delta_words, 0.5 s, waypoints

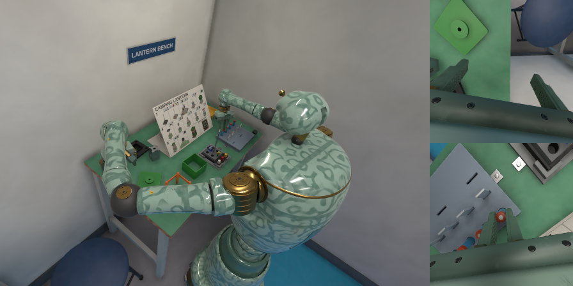R 228 854 1054, 14 94 -30, -90 0 -43, 16. L -249 778 595, 0 100 1, -76 1 -64, 110. Base. Camera 923, 14 67 73, 98 -20 0

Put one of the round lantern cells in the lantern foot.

R left 23 up 45 near 53 tipaway 0 close 6 L right 1 up 1 near 1 tipaway 0 B500500500
